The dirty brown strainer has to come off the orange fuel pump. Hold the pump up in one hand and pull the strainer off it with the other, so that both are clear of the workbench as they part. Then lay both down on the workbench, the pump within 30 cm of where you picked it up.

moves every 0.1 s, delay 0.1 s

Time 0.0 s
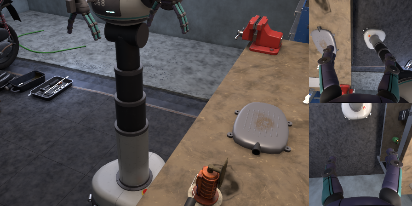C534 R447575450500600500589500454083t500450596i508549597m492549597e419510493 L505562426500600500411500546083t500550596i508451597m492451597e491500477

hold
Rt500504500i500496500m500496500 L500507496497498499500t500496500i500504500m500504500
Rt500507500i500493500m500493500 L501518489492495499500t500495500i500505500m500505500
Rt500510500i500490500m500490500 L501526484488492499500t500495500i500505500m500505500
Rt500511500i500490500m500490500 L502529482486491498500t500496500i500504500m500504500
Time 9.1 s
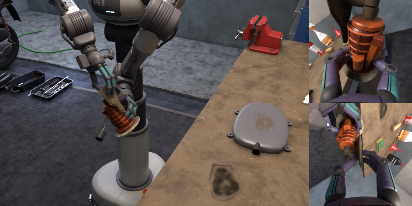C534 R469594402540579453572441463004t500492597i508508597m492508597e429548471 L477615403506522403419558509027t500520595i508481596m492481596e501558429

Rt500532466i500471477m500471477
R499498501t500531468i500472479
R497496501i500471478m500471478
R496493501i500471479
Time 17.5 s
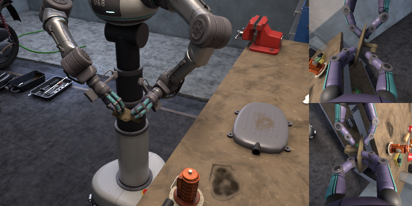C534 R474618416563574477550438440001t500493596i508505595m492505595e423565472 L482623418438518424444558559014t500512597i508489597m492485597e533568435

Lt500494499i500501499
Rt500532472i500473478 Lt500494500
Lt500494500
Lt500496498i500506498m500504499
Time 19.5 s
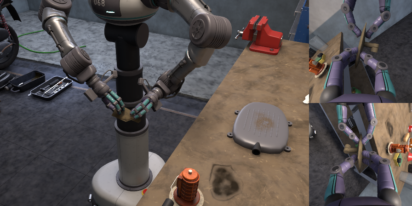C534 R473618416563574477550438440008t500488596i508508595m492508595e423565472 L482623418438518424444558559003t500504595i508492597m492489596e533568435

R493491503t500488499i500514501m500513501 L505502498502501498500
R486484506t500489500i500514501m500514501 L511504495504501495500
R480477508t500489501i500514501m500514501 L517504490506502492500t500491495i500510496m500506498
R478474509i500510500 L523502485509503490500
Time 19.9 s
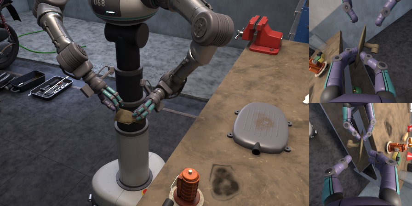C534 R469613417563574477550438440035t500476595i508522597m492522596e415558472 L486625417438525425448558562002t500504595i508492597m492489596e537564435

R480476508t500495500 L530500481510504488500
R484480507 L535498477510504487500
R491488504 L538497475511504488500
R497496501 L539497474511504488500
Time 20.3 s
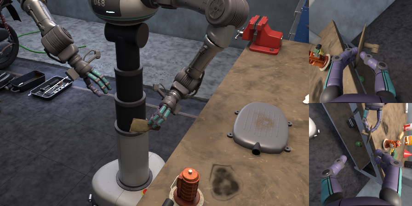C534 R461603420563574476550438440049t500469596i508530597m492530597e407550475 L500625408440546434463556574003t500504595i508492597m492488596e547552441

L539497473511504488500
L538499473511503488500
L535502475510503487500
L530505479509503488500
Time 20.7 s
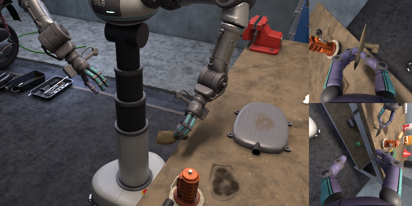C534 R461603420563574477550438440049t500469596i508530597m492530597e407550475 L517625396447567447477549584003t500504595i508492597m492488596e545545441

L522508484508502490500
L515510488507502492500
L511512492506502494500
L507514494504501496500
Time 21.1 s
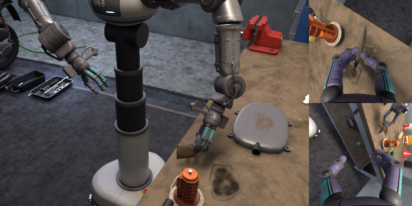C534 R461603420563574477550438440049t500469596i508530597m492530597e407550475 L526629390456579458487541590003t500504595i508492597m492488596e535548434

L504514496
L503512499
L501507500
hold
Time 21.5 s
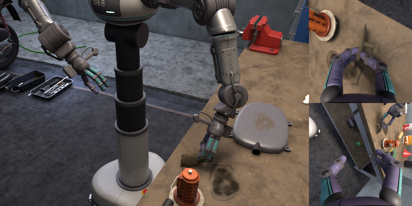C534 R461603420563574477550438440049t500469596i508530597m492530597e407550475 L528634388458581460488539591003t500504595i508492597m492488596e533553433

Li500511495
Lt500490494i500512494m500507497
Lt500493497i500508497m500505499
Lt500498499i500503499m500501499
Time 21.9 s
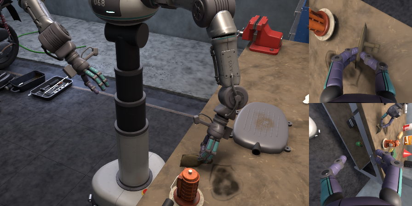C534 R461603420563574477550438440049t500469596i508530597m492530597e407550475 L528635388458581460488539591003t500505595i508492596m492489596e533553433

Lt500501500i500499500m500499500
Li500499500
Li500499500m500499500
Lt500501500i500499500m500499500
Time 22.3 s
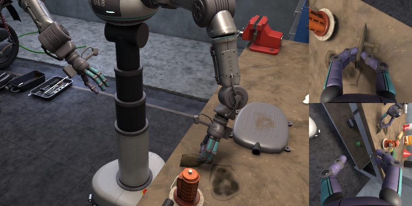C534 R461603420563574477550438440049t500469596i508530597m492530597e407550475 L528635388458581460488539591006t500506596i508491597m492487597e533553433

Lt500503500i500497500m500497500
Lt500510500i500493500m500493500
Lt500513500i500489500m500490500
Lt500514500i500489500m500488500
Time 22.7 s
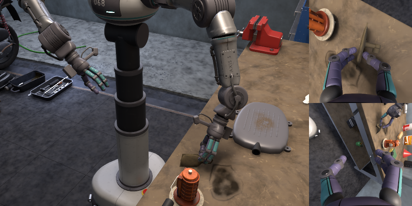C534 R461603420563574477550438440049t500469596i508530597m492530597e407550475 L528635388458581460488539591019t500514596i508485597m492482597e533553433

Lt500513500i500489500m500488500
Lt500513500i500489500m500487500
Lt500510500i500491500m500491500
Lm500496500
